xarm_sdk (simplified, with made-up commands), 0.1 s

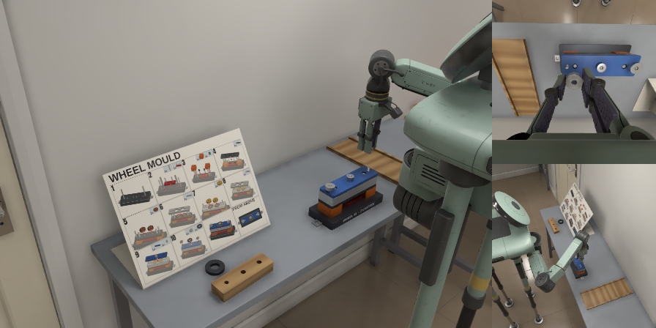R 524 -172 205, 0 1 -100, -1 100 1, 28. Base. Camera -223 896 865, 67 -54 -50, -62 -78 0
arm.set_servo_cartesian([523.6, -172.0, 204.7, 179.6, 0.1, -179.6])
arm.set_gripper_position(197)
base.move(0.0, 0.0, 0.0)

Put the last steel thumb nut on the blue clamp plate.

arm.set_servo_cartesian([523.8, -188.9, 173.9, 180.1, -0.2, -176.5])
arm.set_gripper_position(129)
base.move(0.1, 0.0, 0.0)
